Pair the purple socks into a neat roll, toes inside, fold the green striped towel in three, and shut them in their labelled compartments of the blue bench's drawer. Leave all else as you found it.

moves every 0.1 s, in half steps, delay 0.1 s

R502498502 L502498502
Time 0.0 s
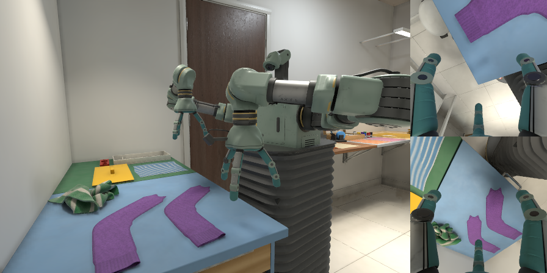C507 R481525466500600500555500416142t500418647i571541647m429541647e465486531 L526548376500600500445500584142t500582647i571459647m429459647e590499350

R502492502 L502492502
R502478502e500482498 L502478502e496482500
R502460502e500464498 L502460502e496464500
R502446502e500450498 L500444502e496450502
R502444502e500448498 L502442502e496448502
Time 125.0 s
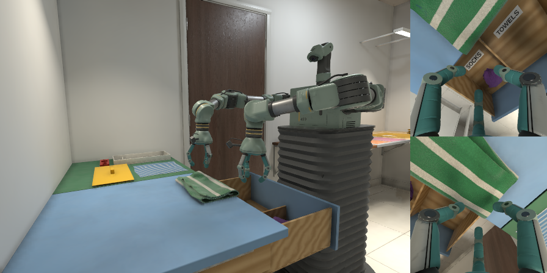C507 R492560479495600497449500586061t500462647i533519646m467519647e537486536 L538562435493600497481502598055t500538646i530483646m470483646e603490406

L390480488500462508500i503498501m497498501
L398482490500466506500
L416484492498472506500
L450490495498482504500
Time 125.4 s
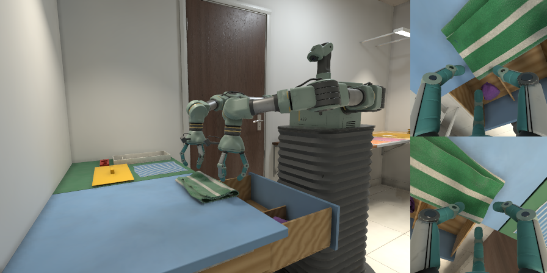C507 R489559478494600497454500589061t500462647i533519646m467519647e537487534 L518560433490599496459500591059t500538647i532481647m468481647e591491422

hold
hold
hold
hold
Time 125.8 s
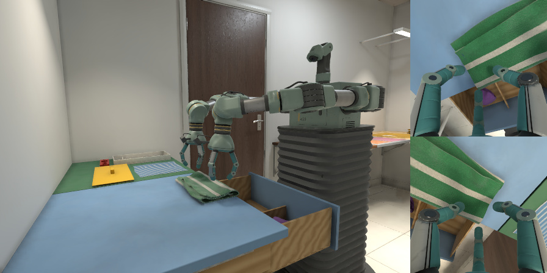C507 R489559478494600497454500589061t500462647i533519646m467519647e537487534 L513559432490599494454500589060t500538647i532481647m468481647e589492425

hold
L506498500
R506498502
hold
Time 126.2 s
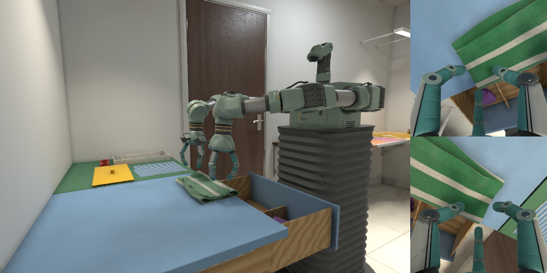C507 R489559478494600497454500589061t500462647i533519646m467519647e537487534 L513559432489599494454500589060t500538647i532481647m468481647e590492425

L506496502
hold
hold
R496514498 L494516496502500500500
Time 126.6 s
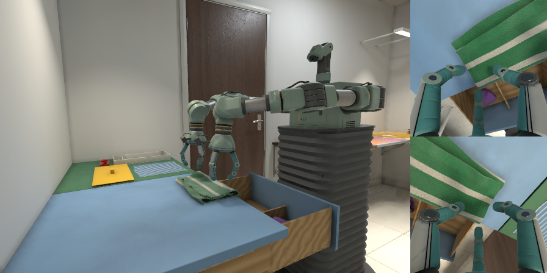C507 R489559478494600497454500589061t500462647i533519646m467519647e537487534 L514559432489599494454500589060t500538647i532481647m468481647e590492425

R488532492 L486534490
R488548492 L486548490502500498500
R492548494 L492546492
R500544500498500500500 L500544498
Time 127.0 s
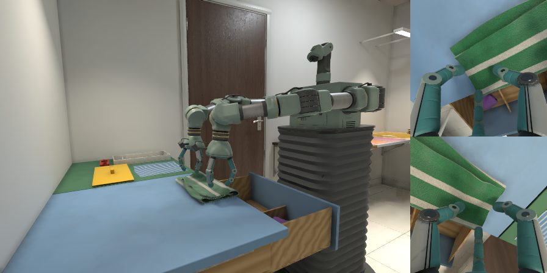C507 R486567477494600497454500589061t500462647i533519646m467519647e539494528 L510567430491599496454500589060t500538647i532481647m468481647e587498432

R504536502 L506536500
R508522504 L508522502
R508508502
hold
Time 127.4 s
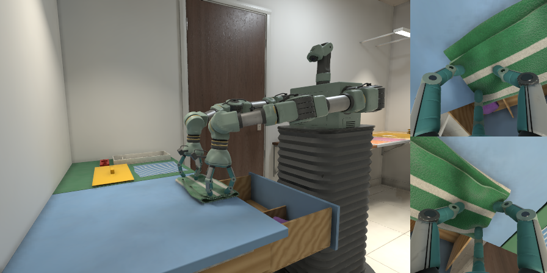C507 R486572477494600496454501589060t500462647i533519646m468519646e540498527 L510572430490599495454500589059t500538647i532481647m468481647e586501434

hold
L506500502m499500500
Rm499500501
hold
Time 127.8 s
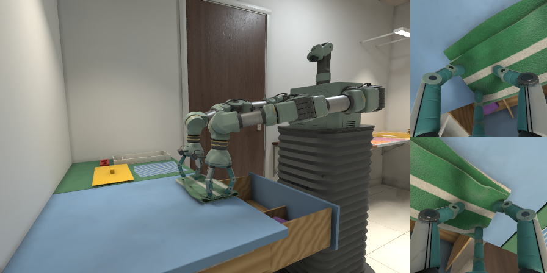C507 R486572477494600497454500589060t500462647i533519646m468519646e540498526 L510572430490599495454500589059t500538647i532481647m468481647e586501435

R506500504m498500501
L508500500
R506502504502500502500 L510504500502500500500
R508504504 Lm499499500
R508504504 L508504500
Rm497501501 Lm497499501
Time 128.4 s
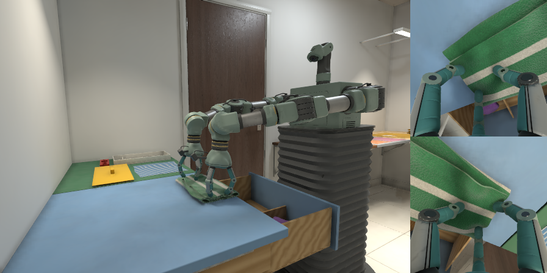C507 R486572477493600498454499589059t500462647i533519646m469519646e540498526 L511573430491599496454499589059t500538647i533481647m469482646e586502434

R506504504 L506504502t500499499m497498501
R508506506m496501501 L510504502
R512506508500500498500 L514506504502500498500
R516506510500500496500m495501502 L516506506502500494500m496498502
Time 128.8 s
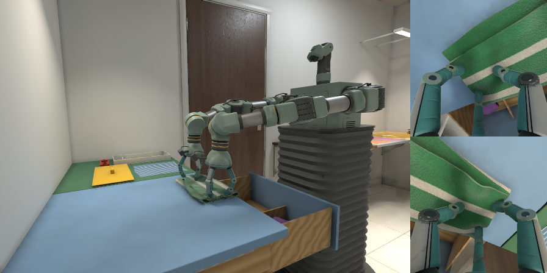C507 R486573477493600498454499589059t500462647i533519646m470518646e540498527 L511573430491599496454499589058t500538646i533481647m469482646e586502434

R520506510502500496500m494502502 L518506508504500492500m495498502
R520506510502500496500m493502502 L520506508504500492500i500499500m494497502
R518506510502500496500 L520508508504500494500m493498502
R516506508m492503502 L518508508t500500501
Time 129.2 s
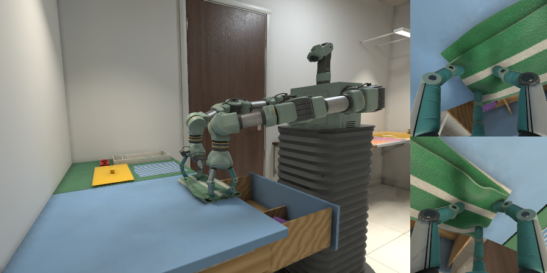C507 R489573478496600499454499589059t500462647i533519646m470518646e539497529 L513573431495600498454499589058t500537646i533481647m470481646e586502436

Rt500504500i496498500m499500502 L514506506502500496500t500497500i496502499m499501501
R510506504t500505499i494497499m505497499 L510506506t500496499i493504498m505504499
R508508502t500514496i483490495m517490495 L508506508t500486496i482510494m517510494
R508506498t500523492i473485488m527483488 L506506508t500478493i474515489m526516488
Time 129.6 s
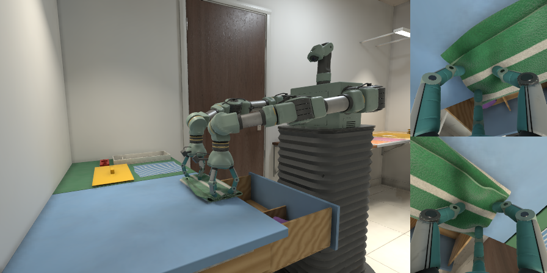C507 R490573479497600499454499589052t500465646i530517646m472518646e539497530 L514574432497600499454500589053t500536646i529483645m472482646e585503438

R508506496t500523491i474485487m526484487 L504504506t500478492i475515488m525516487
R508502496t500518493i481489490m519489490 L504502506t500482494i481511491m518511491
R508502498t500512496i483493492m517492492 L506502506t500485495i483508492m516509493
R508502498i485495494 L506504506
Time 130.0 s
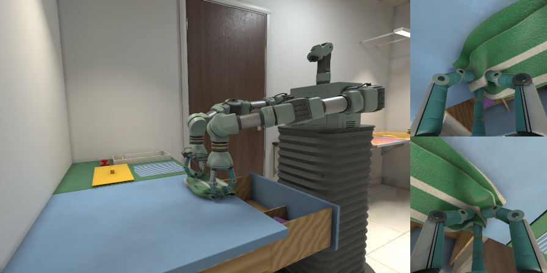C507 R491574478497600499454500589013t500484640i513504639m488506640e539497529 L513574433498600500454499589019t500521642i515494641m486492640e585503439

R508504498t500511497i485494494m516492492 L506504506t500486494i482508491m517510492
R508506496t500512495i484493492m517491490 L506506508t500485494m518511491
Rt500513495i483493491m518490490 L506506508i481508490m518511490
R508508496t500513494i482492490m519490489 L506506508t500485494i481509490m518512489
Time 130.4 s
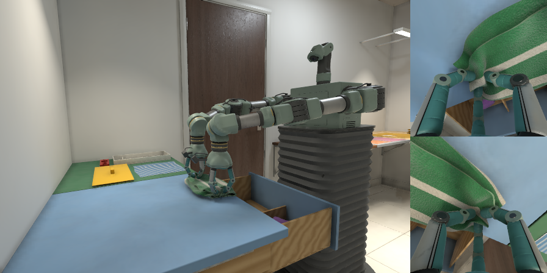C507 R491574477497600499454500589011t500486642i513505641m488506642e539497528 L513574434497600499454499589017t500518643i515494642m487491642e584504443

R508508496 L506506508500500500500i480509489m519513488
R510508494500500498500t500513493i481491489m520489488 L506508510t500485493
L506508510i480510488
R508508496t500513493 Lt500485493
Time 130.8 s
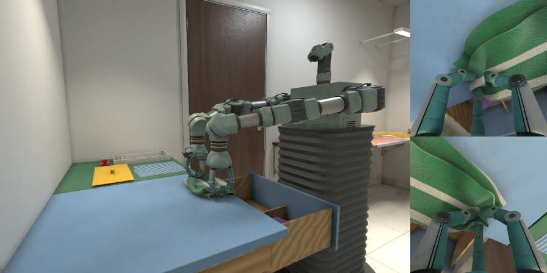C507 R491574476497600499454500589011t500487643i512505642m488507642e540498527 L512574434497600499454499589017t500517643i514494643m488490642e583504445

R508508498m520488487 L508506506m519514488
L508506506
Li479510488m520514488
Lt500485492m520514487
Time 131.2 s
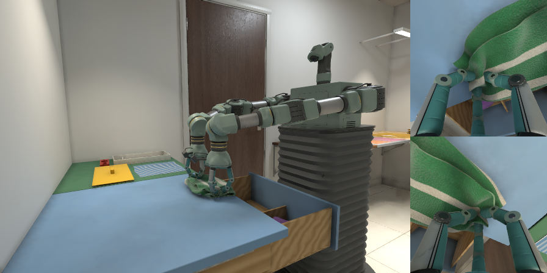C507 R492574475497600499454500589010t500487643i512505642m489507643e540498527 L512574435497600499453499588016t500517644i514494643m488490643e583504446

hold
Lt500484492
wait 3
Lm520515487
R508504500 L508504506
R512490498 L510488510500500500500
R514472496500498500500 L512470516500498502500i478511487
R516454496500496502500t500514493m520488487 L516452518500496502500
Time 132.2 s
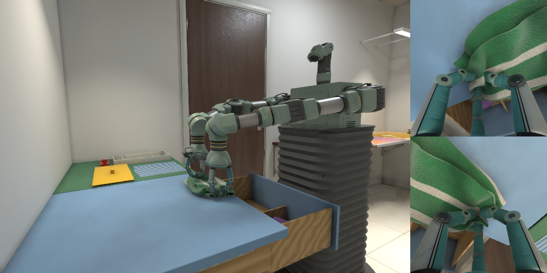C507 R492573475497600499454500589010t500487643i512504642m489506643e540496528 L512573436497600499453500588016t500517644i514494643m488490644e584502440

R526430497500488502500i480492489m520489487 L527428527500490502500t500484492m521514486
R536410499500478502500 L539410539500482502500i478510486
R544416503500464502500t500514492i480491488m521489486 L551418549500474502500t500483492m521514485
R548442507502454500500t500515492i480491487m522488486 L561444555502466502500i477510486
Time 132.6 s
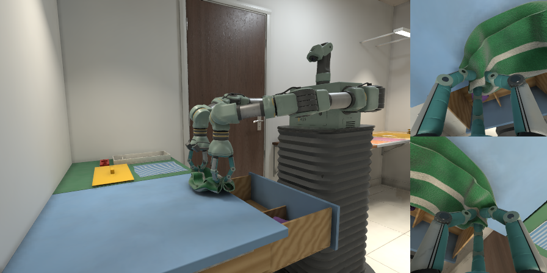C507 R496560474496600498445499584009t500487643i511504643m489505643e537484534 L516560441496600498446499584015t500517644i515495644m489491644e589490426

R542470511502454500500 L571470560502456500500t500483491m520515485
R534486509502460498500m522489485 L579484566504448498500t500483491m520515485
R528490509502464500500i480490487m523489485 L586486570504444498500
R530492509502464498500t500516492 L586488570504442498500t500483491i475510485
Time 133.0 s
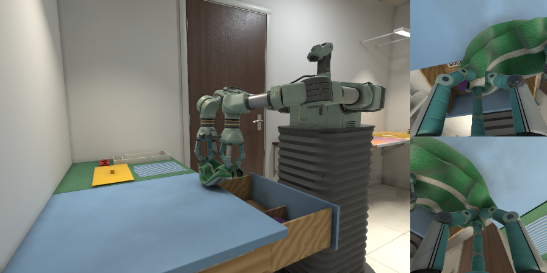C507 R503555476496600498424498565008t500487643i510505643m488504644e536479539 L530555452496600498425498566014t500516644i516496644m491492643e594487418

R534492509502458500500 L577490564502446500500m519514486
R540494509502450500500t500516491i480489486m524489484 L567496559502452500500t500483491
R544502507502444500500t500516491 L557504555502454500500
R546510505502442500500i480488486 L549510553504454498500e494534506
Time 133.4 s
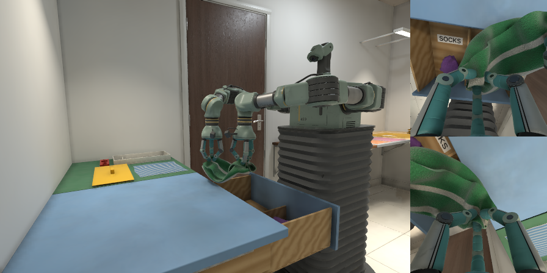C507 R510554477497600499409498541008t500488644i509506643m487504644e536477543 L543553464496600498407497537013t500515644i517497644m493492643e595488416

R544520503502442500500 L545520555504450498500t500483491i473509484
R542524499502444500500m526489483 L541526559502448500500
R540528497502448500500 L541532563502444500500
R538528497502452500500t500516491 L539534565502442500500m517515486
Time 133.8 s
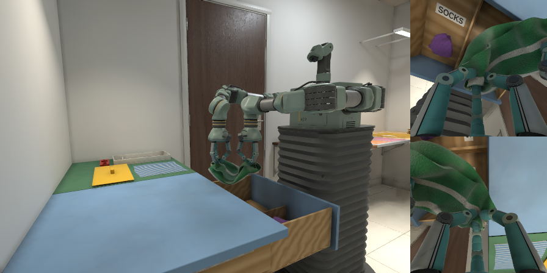C507 R516557477497600499400497509008t500488644i508506643m487503644e536477544 L550557473497600499401497510013t500515644i517497644m494491643e594494418

R540538497500450500500 L539540563502442500500
R542548495500446500500 L537548561502444500500
R538568495500448500500 L533566553502452500500
R534588495502456500500t500516491 L527586543502460500500
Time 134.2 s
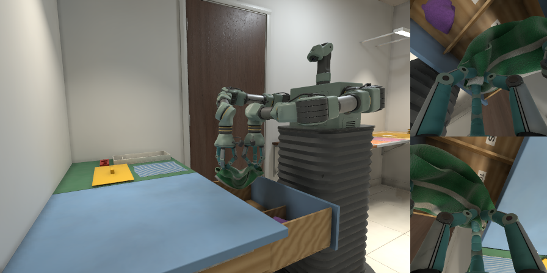C507 R524566477497600499404497471008t500489644i507507643m486502645e535482542 L558566487497600499405497470012t500514644i518498645m495491642e591507426

R522604498502472500500 L519602528502474502500
R514612500500486500500 L510612512t500484491
R506614502 L504614504500496500500
R504614502i483486486 L504614502500498500500
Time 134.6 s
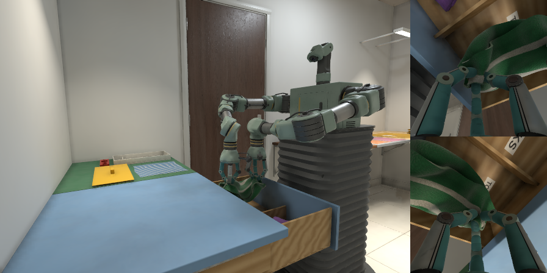C507 R528586476498600499410498456008t500489644i506508643m485501645e536496539 L561586491497600499410497456012t500514644i518499645m496491642e593522430

R498602500 L508602504
R494586496 L512586504e516546514
R488568492 L516570506
R486560492 L520560508
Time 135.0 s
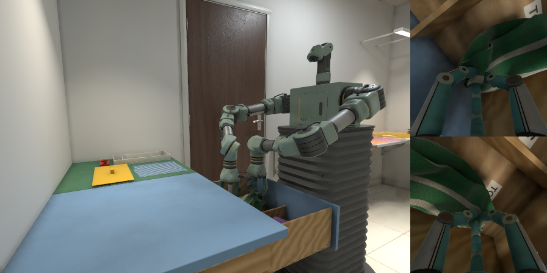C507 R527605476498600499410498456008t500489644i506508643m485501645e539509535 L562605492498600499411497455012t500514644i518499645m496491642e596532433

R482554492 L522554510
R484548492 L520548510e510528512
R488530494 L514532506e504514508
R498514498
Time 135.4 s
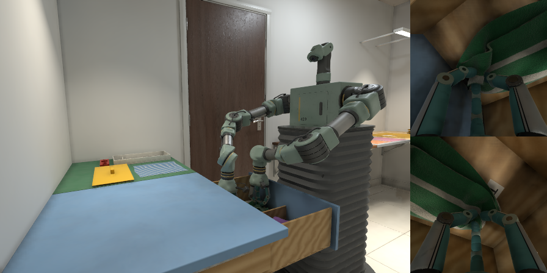C507 R524616474498600499410498456008t500489644i506508643m485501645e542518531 L565615494497600499411497455012t500514644i518499645m496491642e598537435

hold
hold
hold
L502498500500500500500
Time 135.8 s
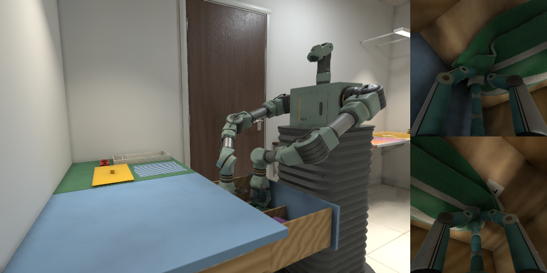C507 R523616474498600499410498456008t500489644i506508643m485501645e542518531 L566616494498600499411498455012t500514644i518499645m496491642e598537435

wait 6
R502498500
hold
Rt500514492i484487488m526492485 Lt500487494i475505488m511512491
R500500500t500507496i493492495m517497492 L504500502500500502500t500491496i479503491m507510494
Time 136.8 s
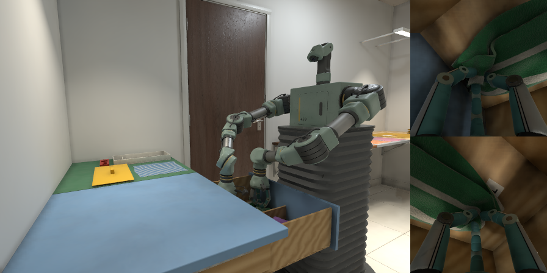C507 R523616474498600499410498456008t500489644i506508643m485501645e542518531 L566616494498600499411498455012t500514644i518498645m496491642e598537435

Rt500494501i507500502m502506500 Li480502492m506509495
R500500500t500489503i513503504m496510502 L504502502t500497499i487498496m499505499
R500500500t500486503i515505504m494512502 L504502500t500508501i499492500m487498502
R500500498t500486502i515506502m491511501 L504502500498500502500t500511502i504489501m483496503
